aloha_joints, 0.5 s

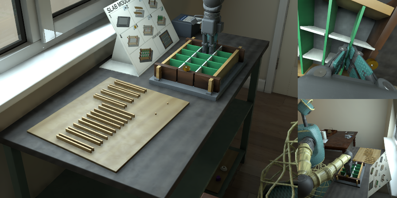R joints 95 81 73 137 82 81 -97, 478 -352 69, 0 0 -100, -43 -90 0, 4. Torso joints 590. Camera 633 1177 754, 5 -85 -52, -100 -6 0
[1.653, 1.410, 1.282, 2.394, 1.426, 1.418, -1.700, 0.04, 0.590]

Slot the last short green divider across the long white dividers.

[1.654, 1.411, 1.282, 2.395, 1.427, 1.419, -1.701, 0.19, 0.590]
